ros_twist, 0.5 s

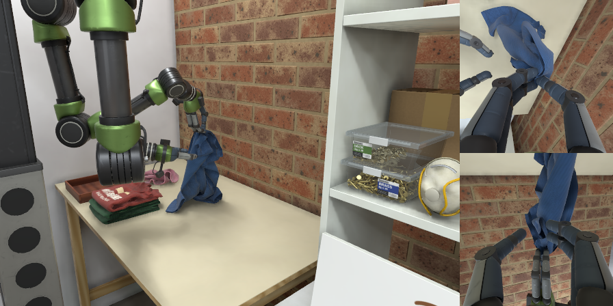R 434 59 249, 94 19 -27, -20 98 -1, 31, tips 0 -25 145, 12 23 146, -12 24 147. L 511 83 333, 38 14 -92, 86 31 40, 0, tips 0 8 145, 12 -5 147, -12 -4 146. Base. Camera -195 -948 587, 61 75 -27, 77 -63 0

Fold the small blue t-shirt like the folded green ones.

right_twist: {linear: {x: 0.016, y: 0.012, z: -0.001}, angular: {x: 0.02, y: 0.00, z: -0.04}}
right_gripper: {position: 0.031}
right_thumb: {thumb_x: 0.000, thumb_y: 0.000, thumb_z: 0.000}
right_index: {index_x: 0.000, index_y: 0.000, index_z: 0.000}
right_middle: {middle_x: 0.000, middle_y: 0.000, middle_z: 0.000}
left_twist: {linear: {x: 0.000, y: 0.000, z: 0.000}, angular: {x: 0.00, y: 0.00, z: 0.00}}
left_gripper: {position: 0.000}
left_thumb: {thumb_x: 0.000, thumb_y: 0.000, thumb_z: 0.000}
left_index: {index_x: 0.000, index_y: 0.000, index_z: 0.000}
left_middle: {middle_x: 0.000, middle_y: 0.000, middle_z: 0.000}
cmd_vel: {linear: {x: 0.000, y: 0.000}, angular: {z: 0.000}}
